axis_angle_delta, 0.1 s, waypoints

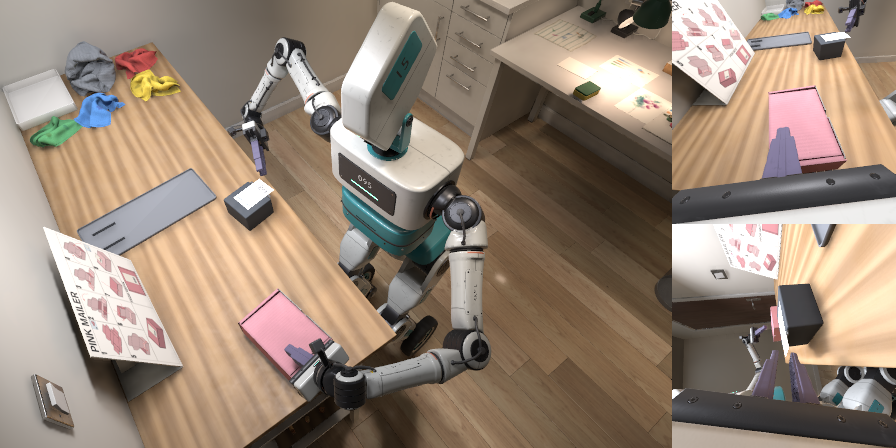R 202 -440 90, 51 84 -16, -29 -1 -96, 20. L 540 134 124, 4 -76 -64, -100 -5 0, 0. Base. Camera 688 494 1157, -39 -44 -81, -73 69 -3

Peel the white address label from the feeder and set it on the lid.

right position: 0.7 1.4 -1.1; rotation: -0.91 0.38 0.16 0.5
left position: 0.0 0.0 0.0; rotation: -0.99 0.03 0.14 0.3
